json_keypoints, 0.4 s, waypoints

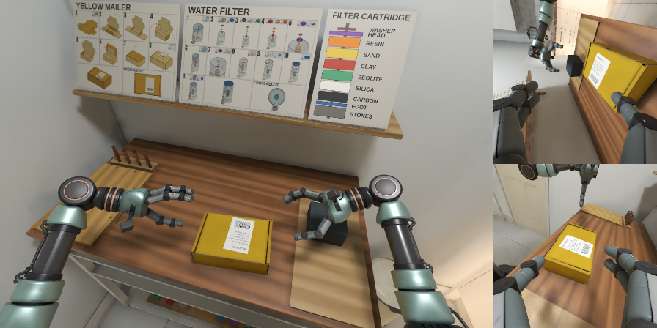R 498 -133 1048, -2 91 -42, 96 14 25, 90, tips 0 -54 145, 12 52 147, -12 53 147. L 496 171 1083, 9 -92 -37, -4 37 -93, 110, tips 0 64 145, 12 -63 147, -12 -63 147. Base. Head 0 41. Camera 138 0 1563, 75 0 -66, 0 -100 0
{"right": {"points": [501.1, -242.1, 1098.4, 445.6, -141.1, 1034.0, 550.9, -125.5, 1061.5], "thumb": [0.0, -54.3, 145.1], "index": [11.5, 52.2, 147.2], "middle": [-11.5, 53.1, 147.1]}, "left": {"points": [485.2, 282.1, 1127.7, 493.6, 195.4, 1022.7, 498.4, 147.2, 1143.1], "thumb": [0.0, 64.2, 145.4], "index": [11.5, -62.6, 146.8], "middle": [-11.5, -62.8, 147.0]}, "base": [0.0, 0.0, 0.000], "head": [0.000, 0.720]}

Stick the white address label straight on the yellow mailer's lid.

{"done": true}
